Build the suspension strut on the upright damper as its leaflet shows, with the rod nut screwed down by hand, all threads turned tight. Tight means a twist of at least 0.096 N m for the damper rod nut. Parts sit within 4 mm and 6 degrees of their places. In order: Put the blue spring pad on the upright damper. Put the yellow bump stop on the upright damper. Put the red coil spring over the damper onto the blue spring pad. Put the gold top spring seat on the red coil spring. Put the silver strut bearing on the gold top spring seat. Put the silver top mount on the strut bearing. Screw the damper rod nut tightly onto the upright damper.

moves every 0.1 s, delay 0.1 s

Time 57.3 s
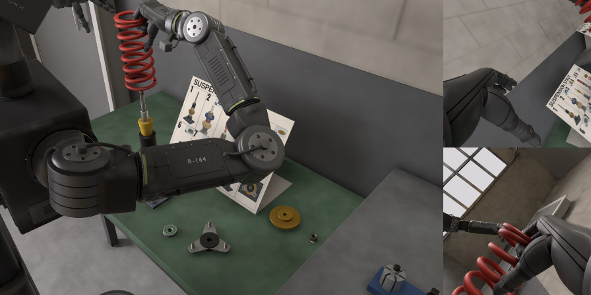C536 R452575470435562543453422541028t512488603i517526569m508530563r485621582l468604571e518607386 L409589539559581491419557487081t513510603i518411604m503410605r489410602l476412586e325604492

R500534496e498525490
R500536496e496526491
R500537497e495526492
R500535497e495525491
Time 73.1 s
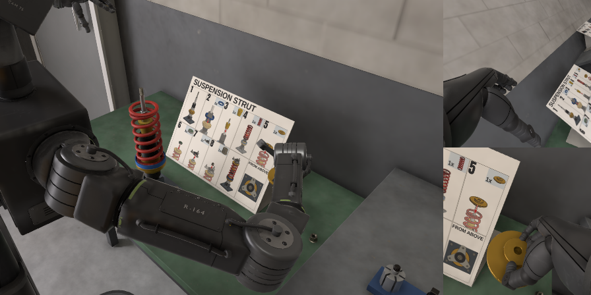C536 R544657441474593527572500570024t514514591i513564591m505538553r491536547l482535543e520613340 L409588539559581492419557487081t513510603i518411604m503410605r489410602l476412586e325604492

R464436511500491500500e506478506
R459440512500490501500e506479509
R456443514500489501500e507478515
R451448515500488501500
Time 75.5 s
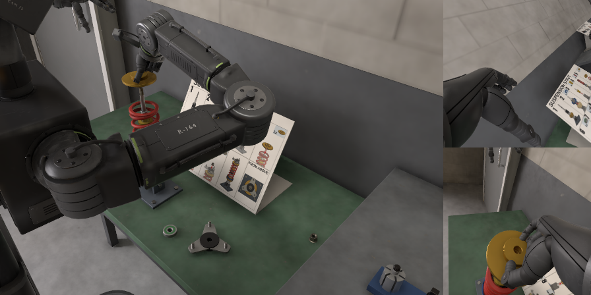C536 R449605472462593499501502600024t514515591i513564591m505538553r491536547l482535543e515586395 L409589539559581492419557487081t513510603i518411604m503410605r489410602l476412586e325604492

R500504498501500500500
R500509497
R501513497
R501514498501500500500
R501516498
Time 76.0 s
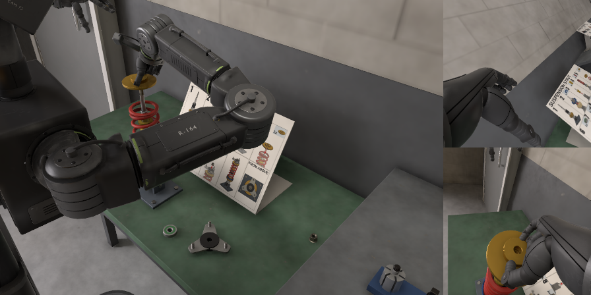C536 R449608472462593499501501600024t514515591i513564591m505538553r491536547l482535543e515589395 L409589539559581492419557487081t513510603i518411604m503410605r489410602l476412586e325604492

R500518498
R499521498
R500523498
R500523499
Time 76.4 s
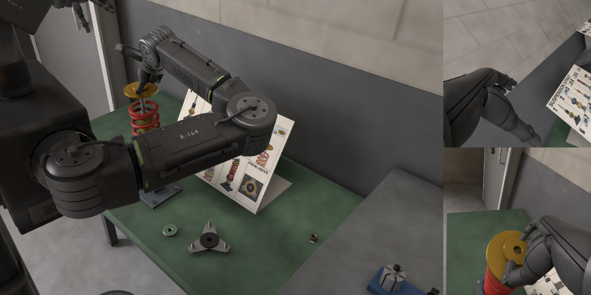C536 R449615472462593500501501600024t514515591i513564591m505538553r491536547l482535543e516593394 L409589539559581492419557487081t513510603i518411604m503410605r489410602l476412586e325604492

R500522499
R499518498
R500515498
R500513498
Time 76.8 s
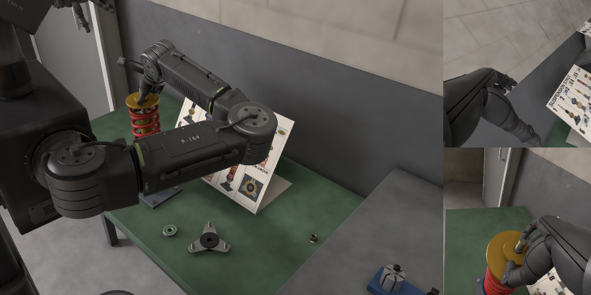C536 R449622472462593500501501600024t515515591i513564591m505538553r491536547l482535543e516597393 L409589539559581492419557487081t513510603i518411604m503410605r489410602l476412586e325604492

R500511499
hold
hold
R500500498
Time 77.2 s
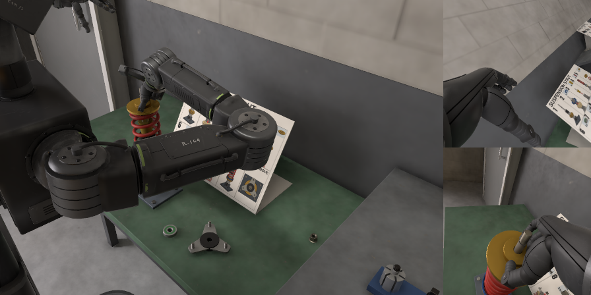C536 R449626472462593500501501600024t515515591i513564591m505538553r491536547l482535543e516599393 L409588539559581492419557487081t513510603i518411604m503410605r489410602l476412586e325604492

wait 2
R500501498t500506498i501493498
Rt500499500i500499500
Ri500501500
Rt500498500i500501500
Rt498498500i499502500
Rt500497500i499503500
Rt499490504i499509506m500499504r500498502l500500502
Rt498489505i499509507m500500505r501498503l500499503
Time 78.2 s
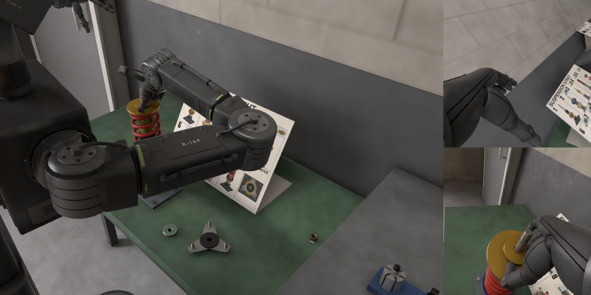C536 R449626472462593500501501600028t514512591i513567591m505538553r491536547l482535543e516599393 L409589539559581492419557487081t513510603i518411604m503410605r489410602l476412586e325604492

Rt499489505i500511507m500500506r500498505l500499505
Rt497492503i500511505m500500505
R499505500t496494502i499511503m500499504r500500502
Rt496496501i499510502m500499503r500500502
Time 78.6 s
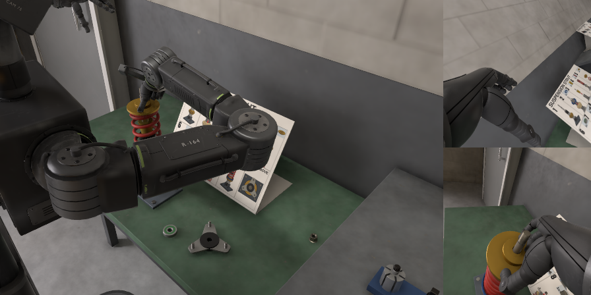C536 R449624471462593501501500600039t515503596i514572597m505537560r491534552l482534548e516598393 L409588539559581492419557488081t513510603i518411604m503410605r489410602l476412586e325604492

R500503500t495498501i498510501m500500502l500500501
R502498499r500500502
R505492499t496499500r500500502e500491500
R507486499t499504500i500498501l501499501
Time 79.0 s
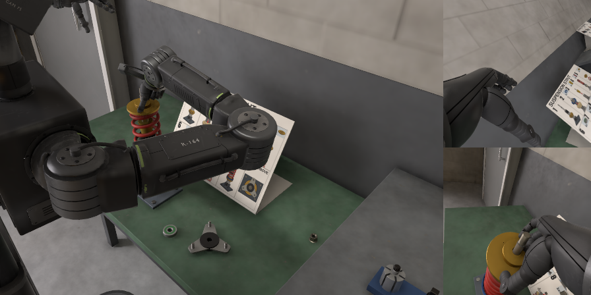C536 R449624472462593500501500600045t512501597i513580598m505537562r491534554l481534549e516598393 L409589539559581492419557487081t513510603i518411604m503410605r489410602l476412586e325604492

R507477499t502512499i501485499m500500498r500500499l501499500
R508469498t503518498i502478497m500500497r500500497l501500498
R508463497t501500499i500498498m500500501r500500501l500500501
R509460495500499499500t501499500i500502500m500500501r500500501l500500501
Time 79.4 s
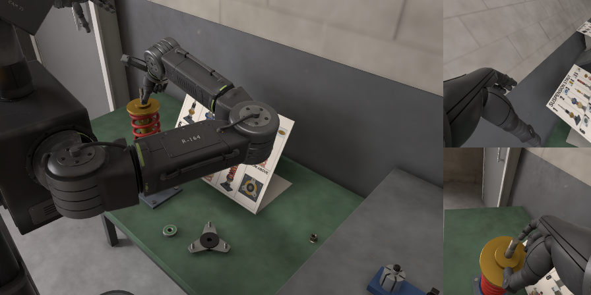C536 R452616472462593500501501600024t513514596i514564597m505537560r492534553l482533548e517592392 L409588539559581492419557487081t513510603i518411604m503410605r489410602l476412586e325604492

R511462484500496498500t500491500i499510499m500500502
R515469468500491496500r500500501l500500501
R519482452501487494500
R521499442501484492500e516496451
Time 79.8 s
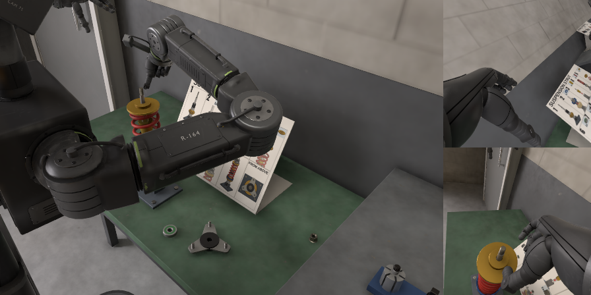C536 R456605466465594498495500600036t513506596i513573596m505537562r492534555l482533550e519588386 L409589539559581491419557487081t513510603i518411604m503410605r489410602l476412586e325604492

R522517441501484492500e515500444
R520531445501484492500
R518543451501486494500
R515552458501488494500
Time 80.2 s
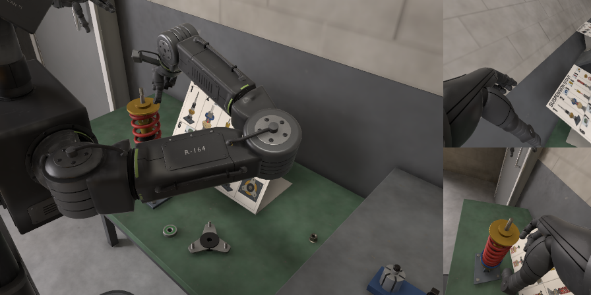C536 R464610447475597495478499597037t513505595i513574596m505537562r492534556l482533550e524591367 L409588539559581492419558488081t513510603i518411604m503410605r489410602l476412586e325604492

R513558464500490495500
R510562470500491496500
R508564475500493497500
R506565479501494498500
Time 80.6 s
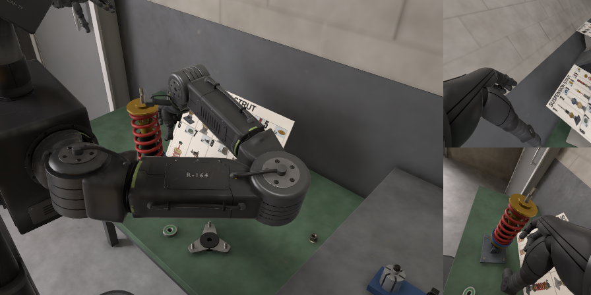C536 R469630436480598493466500594037t513505595i513574596m505537562r492534556l482533550e524602353 L409589539559581491419557487081t513510603i518411604m503410605r489410602l476412586e325604492

R505566483501496498500
R504567486501497498500
R503567489500498498500
R502567492500498499500
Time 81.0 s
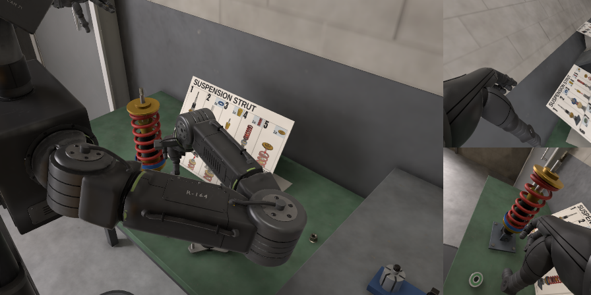C536 R471652431483598493462500592037t513505595i513574596m505537562r492534556l482533550e521613345 L409588539559581492419557487081t513510603i518411604m503410605r489410602l476412586e325604492

R501567494
R501565496501499499500
R500558497
R500546498
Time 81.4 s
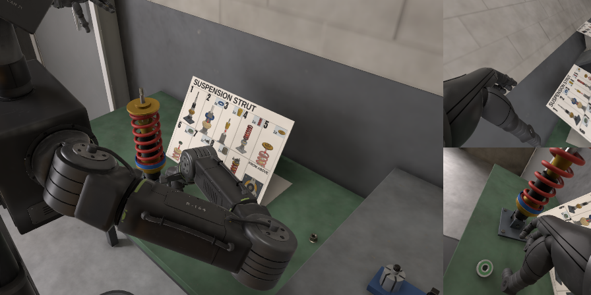C536 R471675429483598493460500592037t513505595i513574596m505537562r492534556l482533550e518623344 L409589539559581492419557487081t513510603i518411604m503410605r489410602l476412586e325604492

R499531498
R500516499
hold
R500501499
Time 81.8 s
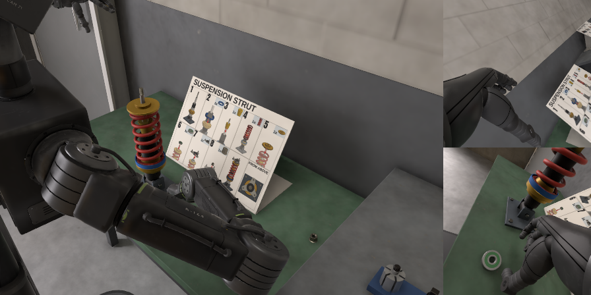C536 R471685429484598493460500592037t513505595i513574596m505537562r492534556l482533550e516626344 L409589539559581492419557487081t513510603i518411604m503410605r489410602l476412586e325604492

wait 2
Rt500499500i500500501m500500501
Rt500497504i501504505m500501510
Rt502491508i503510509m499508527
Rt501487508i504517506m499532540
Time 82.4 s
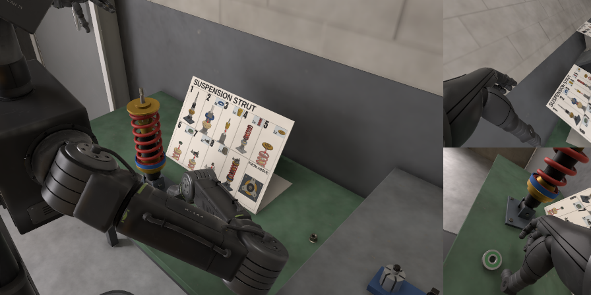C536 R471686429484598493460500592044t513502599i513579601m505537573r492534556l482533550e516626344 L409589539559581492419557487081t513510603i518411604m503410605r489410602l476412586e325604492

Rt500489504i505510503m500550532
Ri505503501m501546517
Rt499497499i504499501m501523503
Rm501510500
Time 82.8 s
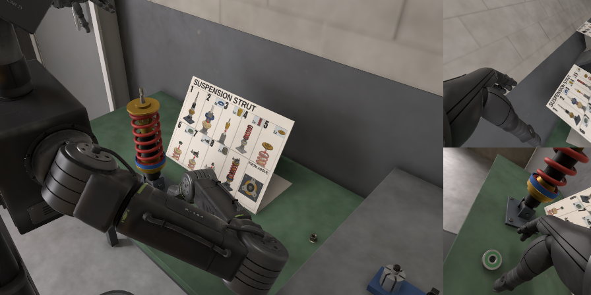C536 R471685429484598493460500592081t513491603i519589604m505586606r492534556l482533550e516626344 L409589539559581492419557487081t513510603i518411604m503410605r489410602l476412586e325604492

hold
hold
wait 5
R499501498t500501501i500499501m500499500
R496508497t500510502i500494501m500494500
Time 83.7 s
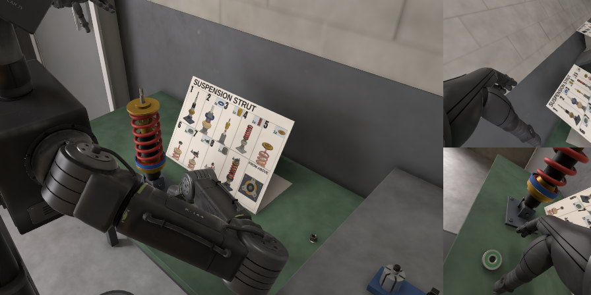C536 R471685429484598493460500592081t513490603i520588605m505590606r492534556l482533550e516626344 L409589539559581492419557487081t513510603i518411604m503410605r489410602l476412586e325604492

R492516495i500488501m500488500
R490523494t500508501
R490526494t500504500i500497500m500496500
R492524496t500502500i500498500m500496500
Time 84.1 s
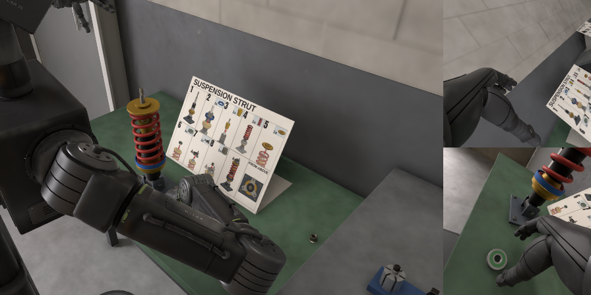C536 R469691428484598493460500592066t513499605i520577606m505579606r492534556l482533550e514630344 L409589539559581492419557487081t513510603i518411604m503410605r489410602l476412586e325604492

R495522497t500503500
R498519498i500499500m500498500
R499516498t500510500i499496500m500495499r500500498l501500498
R500510498t500499500i500502500m500500499r500501500l501500500
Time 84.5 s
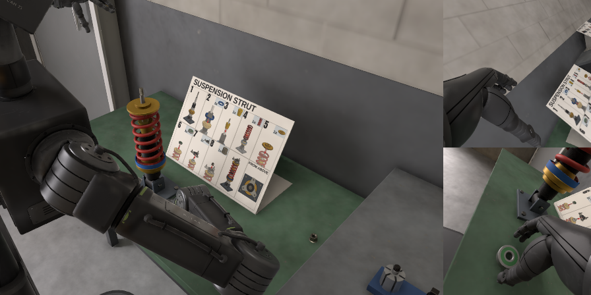C536 R467699427484598493460500592061t513502605i520576606m505576606r492534556l482533550e512633344 L409589539559581492419557487081t513510603i518411604m503410605r489410602l476412586e325604492

R500505499t500507500i500497500m500495499r500500499l500500499
Rt500497499i500501499m500502500r500500501l500500501
hold
hold
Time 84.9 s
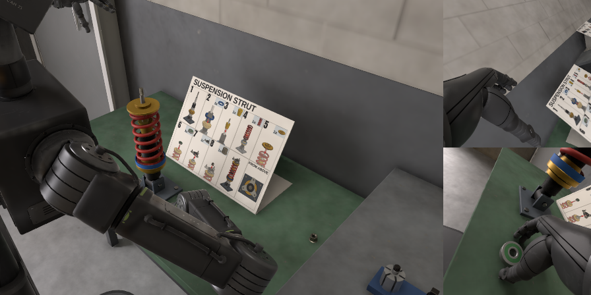C536 R467701427484598493460500592055t513506605i520574605m505574605r492534555l482533550e512634344 L409589539559581492419557487081t513510603i518411604m503410605r489410602l476412586e325604492

Rt500498500i500501500m500502501
Rt500507500i500493500m500494500
Rt500513500i500487500m500488500
Rt500513500i500487500m500488500
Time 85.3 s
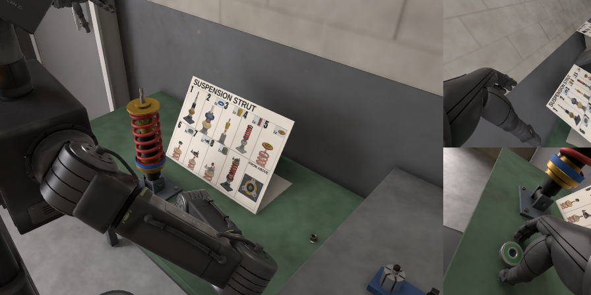C536 R467700427484598493460500592049t513509604i520569605m505571605r492534555l482533550e512634344 L409589539559581492419557487081t513510603i518411604m503410605r489410602l476412586e325604492

Rt500512500i500488500m500488500
Rt500507500i500493500m500492500
Rt500505499i500498499m500499499r500500499l500500499
Rt501515497i499495499m500496498r500500497l500500498
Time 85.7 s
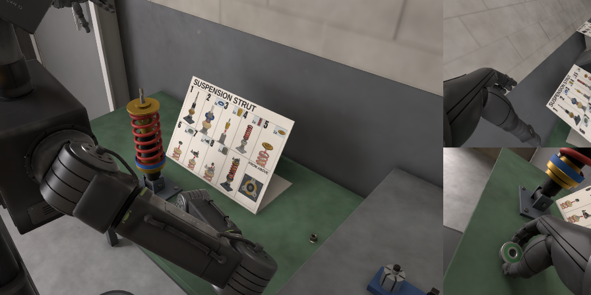C536 R467700427484598493460500592035t513515605i520562605m506562605r492534555l482533550e512634344 L409589539559581492419557487081t513510603i518411604m503410605r489410602l476412586e325604492

Rt502521494i499492498m499493497l501500498
Rt502520495i499491498l501500498
Rt502521494i499487497m499488497r500500498l501501498
R499498499m500488497r500500498
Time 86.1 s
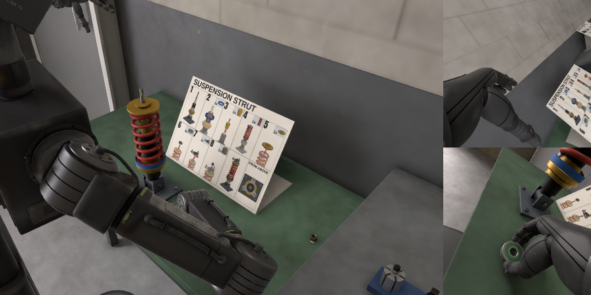C536 R467701427484598493460500592033t513517604i520563605m505563605r492534552l483533547e512634344 L409589539559581492419557487081t513510603i518411604m503410605r489410602l476412586e325604492

R500496499r500500498l500500498e503496502
R500491499r500500498l500500498
R500487499
R500484499t502522494r500500498l500500498
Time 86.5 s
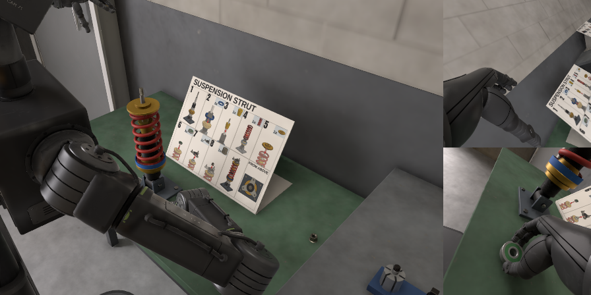C536 R467698427484599493460500592033t513517604i520562605m505562605r492534550l482534545e513632344 L409589539559581492419557487081t513510603i518411604m503410605r489410602l476412586e325604492

R500482499
R500484499
Rr500501499l500501499
hold
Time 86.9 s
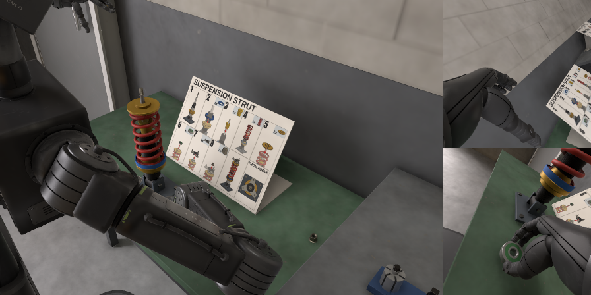C536 R467693427484599493460500592033t513517604i520562605m505562605r492534549l482534544e514630344 L409589539559581492419557487081t513510603i518411604m503410605r489410602l476412586e325604492

hold
hold
R500486499r500501499l500501499
R500472499
R500455499
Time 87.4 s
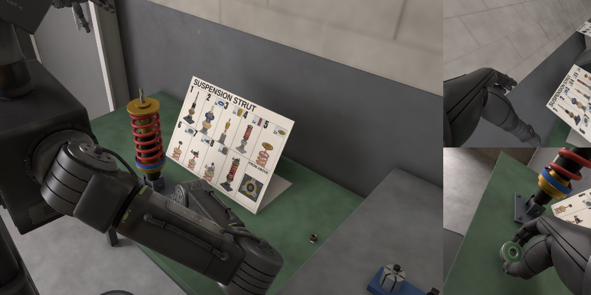C536 R467689427484598493460500592033t513517604i520562605m505562605r492535547l482535543e515629343 L409589539559581492419557487081t513510603i518411604m503410605r489410602l476412586e325604492

R500445498
R500437499
R499434499
R499434499
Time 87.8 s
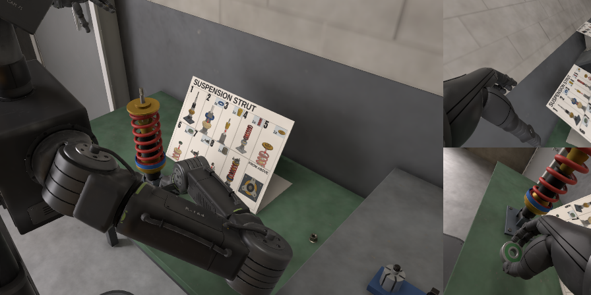C536 R467670427484599494460500592033t513517604i520562605m505562605r492535547l482535542e518621343 L409589539559581492419557487081t513510603i518411604m503410605r489410602l476412586e325604492

R499434499e512468506
R499434501
R498433504
R496434508
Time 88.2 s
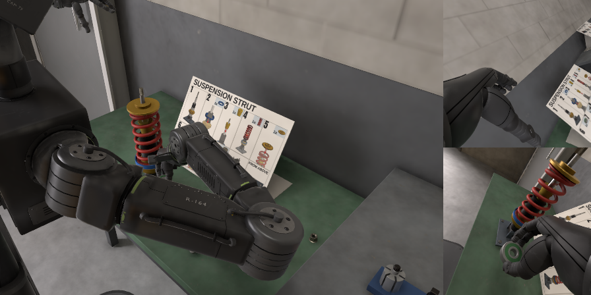C536 R467648428484599494460500592032t513517604i520562605m505562605r492535547l482535542e522611345 L409589539559581492419557487081t513510603i518411604m503410605r489410602l476412586e325604492

R494435513
R492437518
R490438523
R488442528e502465546
